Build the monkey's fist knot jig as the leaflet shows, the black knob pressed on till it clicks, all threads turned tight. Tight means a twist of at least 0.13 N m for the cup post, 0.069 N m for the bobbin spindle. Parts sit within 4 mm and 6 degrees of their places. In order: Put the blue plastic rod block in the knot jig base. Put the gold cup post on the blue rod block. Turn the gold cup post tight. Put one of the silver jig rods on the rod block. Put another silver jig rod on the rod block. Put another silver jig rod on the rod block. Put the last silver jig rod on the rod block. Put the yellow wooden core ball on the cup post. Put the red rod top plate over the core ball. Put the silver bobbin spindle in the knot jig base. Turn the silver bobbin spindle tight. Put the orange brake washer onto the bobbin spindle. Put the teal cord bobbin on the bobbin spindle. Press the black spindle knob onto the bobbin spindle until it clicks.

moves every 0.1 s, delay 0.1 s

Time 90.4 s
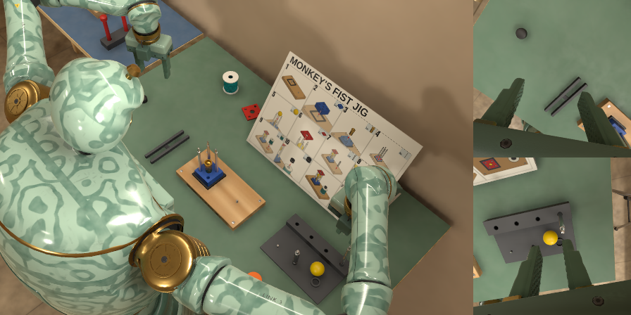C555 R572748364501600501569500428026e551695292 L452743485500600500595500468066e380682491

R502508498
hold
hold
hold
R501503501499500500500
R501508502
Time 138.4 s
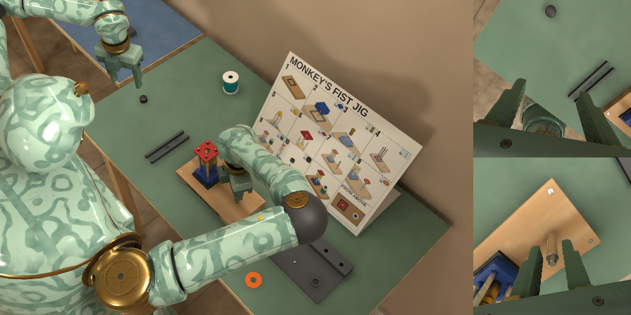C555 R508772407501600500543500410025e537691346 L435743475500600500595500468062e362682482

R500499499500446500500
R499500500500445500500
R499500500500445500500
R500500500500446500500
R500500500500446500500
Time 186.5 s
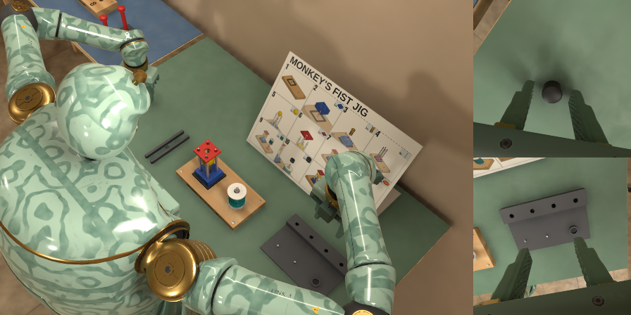C555 R560743370500600500568500427052e556687297 L436788500499600499595500470043e373701488

hold
hold
L499500500500500499460
L499500500500500499460
L500500499500500500468
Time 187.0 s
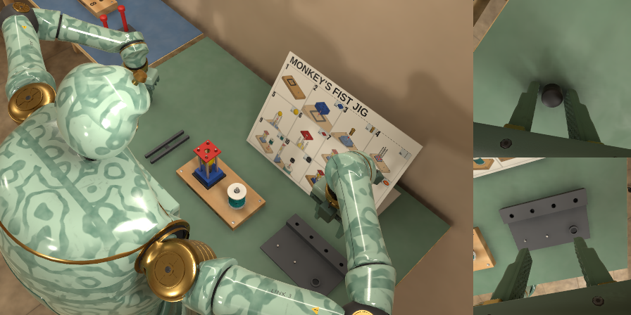C555 R560743370500600500568500427052e556687297 L436789500500600499595500470024e372701487

hold
hold
hold
L499493500
L499484500
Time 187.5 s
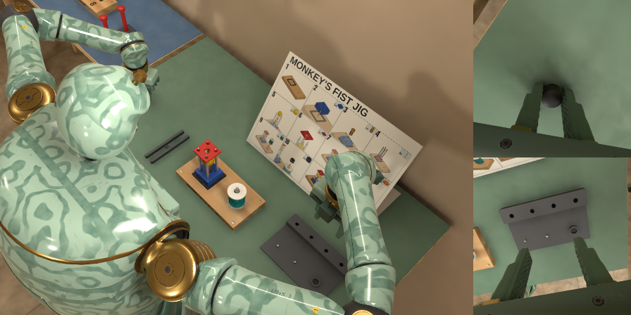C555 R560743370500600500568500427052e556687297 L436788500500600499595500470024e372701487

L500475500
L500467500
L500464500
L500463499
L501463499
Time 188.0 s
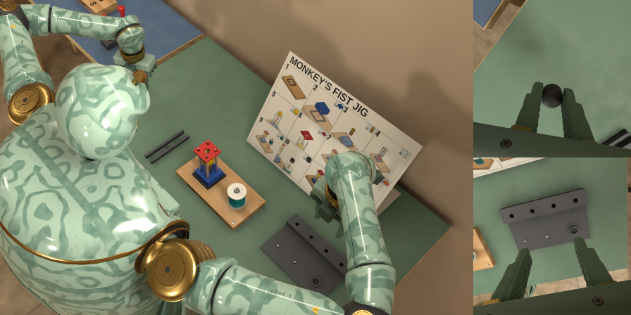C555 R560743370500600500568500427052e556687297 L436771500500600499595500470024e367698485

L502463497
L506464491
L511465485
L518471476
L523477469
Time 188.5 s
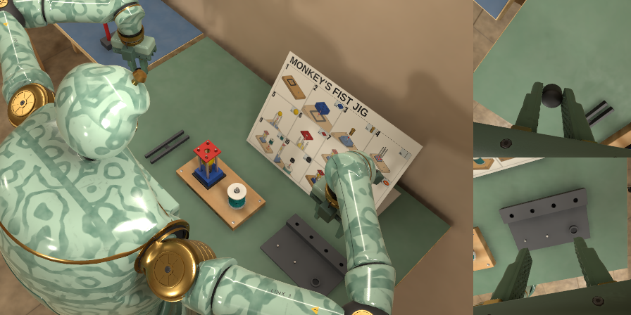C555 R560743370500600500568500427052e556687297 L441753494500600499595500470024e369693485

L528485463
L531491459e534484509
L532496457
L533498457
L533498456
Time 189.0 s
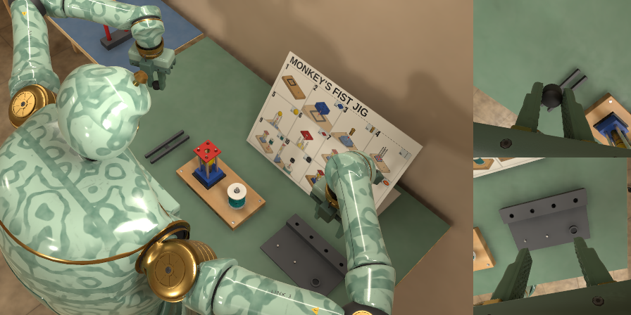C555 R560743370500600500568500427052e556687297 L458748473499600499595501470024e388686490

L533499456
L534499456
L534499456
L534499456
L534499456
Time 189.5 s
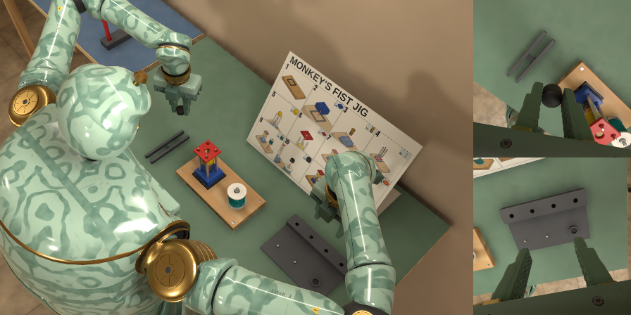C555 R560743370500600500568499427052e556687297 L476747449499600499595501470024e417683490

L535499456500499499500
L535499455
L534499455
L534498456
L535499456
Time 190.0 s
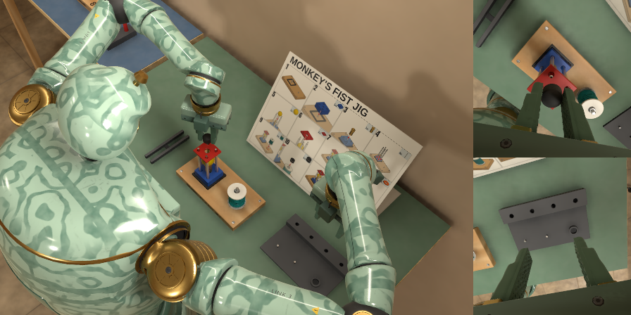C555 R560743370500600500568499427052e556687297 L494746426498600499596501470024e445682478

L534501456
L530509461
L525518468
L517527479
L510532489
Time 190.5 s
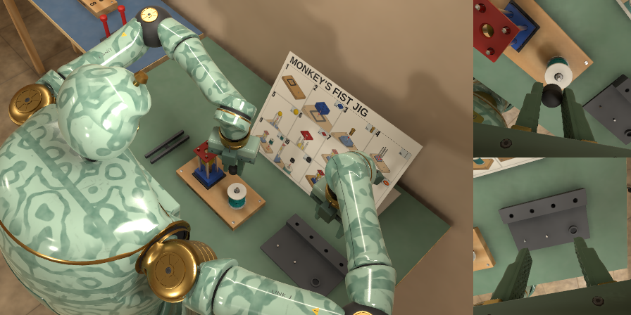C555 R560743370500600500568500427052e556687297 L508753407498600499596501470024e463686463

L505527495
L502519499
L500510500
hold
hold
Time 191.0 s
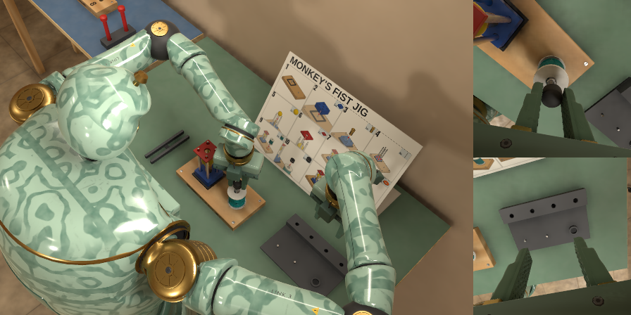C555 R560743370500600500568500427052e556687297 L510762406499600499596500470024e465692462

hold
L500503500
L499507501500500499500
L499508500
L499507500
L500507500
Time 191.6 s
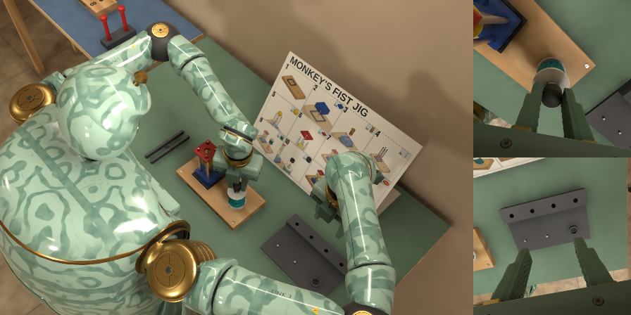C555 R560743370500600500568500427052e556687297 L510765406500600499596499470024e465694462

L500507500
L500507500
L500508500
L500507500
L500509500
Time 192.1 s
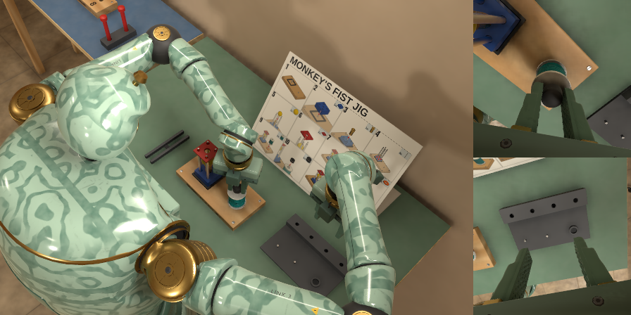C555 R560742370500600500568500427052e556687297 L510768406500600499596499470024e465695462

hold
L500507500
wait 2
L500504500
L500501500
L500499500
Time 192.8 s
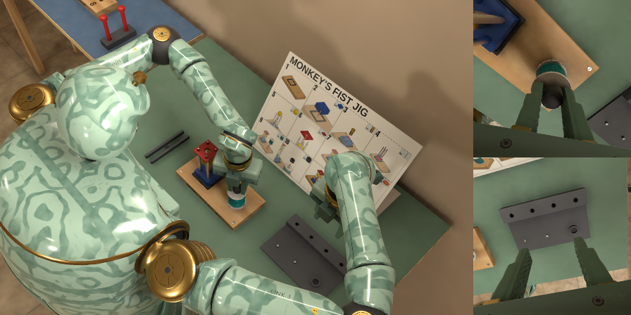C555 R560743370500600500568500427052e556687297 L510769406500600499596499470023e465696462

L500496500
hold
hold
L500496500500500500511
hold
hold
